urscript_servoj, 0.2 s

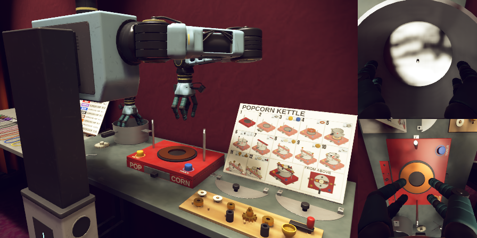R joints 88 41 -98 116 85 -83 -104, 402 -109 1053, 0 0 -100, -100 1 0, 41, tips 18 -28 131, 19 29 131, -19 27 131, -19 -28 131. L joints 64 43 -87 57 -99 68 13, 544 358 889, -1 0 -100, 100 -4 -1, 112, tips 19 79 123, 19 -79 123, -19 -79 123, -19 79 124. Torso joints 839. Base. Camera -460 -686 1301, 79 56 -25, 57 -82 -1
servoj([1.5444, 0.7076, -1.7129, 2.0179, 1.4842, -1.4399, -1.8162]) # right
rq_move(163) # right
set_thumb([0.018, -0.028, 0.131]) # right
set_index([0.019, 0.029, 0.131]) # right
set_middle([-0.019, 0.027, 0.131]) # right
set_ring([-0.019, -0.028, 0.131]) # right
servoj([1.1110, 0.7568, -1.5106, 1.0030, -1.7213, 1.1818, 0.2214]) # left
rq_move(0) # left
set_thumb([0.019, 0.079, 0.123]) # left
set_index([0.019, -0.079, 0.123]) # left
set_middle([-0.019, -0.079, 0.123]) # left
set_ring([-0.019, 0.079, 0.124]) # left
set_torso([0.839])
set_base([0.000, 0.000, 0.0000])

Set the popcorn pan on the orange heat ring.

servoj([1.1063, 0.7506, -1.5115, 0.9936, -1.7238, 1.1725, 0.2195]) # left
set_ring([-0.019, 0.079, 0.123]) # left
set_base([0.000, 0.000, -0.0002])
